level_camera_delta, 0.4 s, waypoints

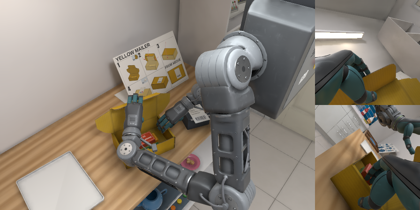R 36 858 777, -41 91 7, -68 -26 -68, 44, tips 15 17 124, 20 76 125, 4 76 126, -12 76 122. L -76 682 736, 4 41 91, 1 91 -41, 43, tips 15 -18 124, 21 -77 125, 4 -76 125, -13 -76 122. Base. Camera 1794, -1 68 74, 100 1 0

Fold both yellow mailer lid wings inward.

R501494500500500500499t500501500i501500500m500500500r500501500 L500500498500500500501t500500500i500500500m500500500r500499500 B500500500
